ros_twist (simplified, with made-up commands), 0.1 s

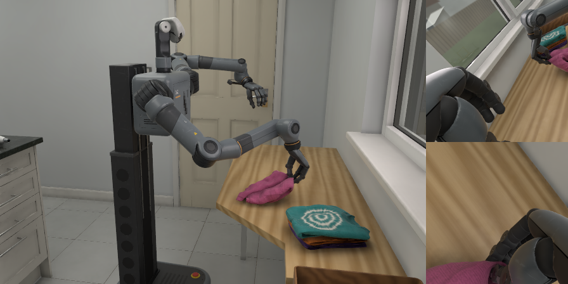R 601 -20 83, -35 -12 -93, 87 33 -37, 0, tips 14 45 121, 24 56 125, 6 58 126, -13 49 121. L 391 452 308, 25 -23 -94, -69 64 -34, 35, tips 16 -21 124, 26 -73 125, 6 -73 125, -15 -73 121. Base. Camera 626 -1461 614, -23 94 -26, 97 24 0

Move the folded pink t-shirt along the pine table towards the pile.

right_twist: {linear: {x: 0.014, y: 0.008, z: -0.022}, angular: {x: 0.00, y: 0.00, z: 0.00}}
right_gripper: {position: 0.000}
right_thumb: {thumb_x: 0.000, thumb_y: 0.000, thumb_z: 0.000}
right_index: {index_x: 0.000, index_y: 0.000, index_z: 0.000}
right_middle: {middle_x: 0.000, middle_y: 0.000, middle_z: 0.000}
right_ring: {ring_x: 0.000, ring_y: 0.000, ring_z: 0.000}
left_twist: {linear: {x: 0.000, y: 0.000, z: 0.000}, angular: {x: 0.00, y: 0.00, z: 0.00}}
left_gripper: {position: 0.035}
left_thumb: {thumb_x: 0.000, thumb_y: 0.000, thumb_z: 0.000}
left_index: {index_x: 0.000, index_y: 0.000, index_z: 0.000}
left_middle: {middle_x: 0.000, middle_y: 0.000, middle_z: 0.000}
left_ring: {ring_x: 0.000, ring_y: 0.000, ring_z: 0.000}
cmd_vel: {linear: {x: 0.000, y: 0.000}, angular: {z: 0.00}}
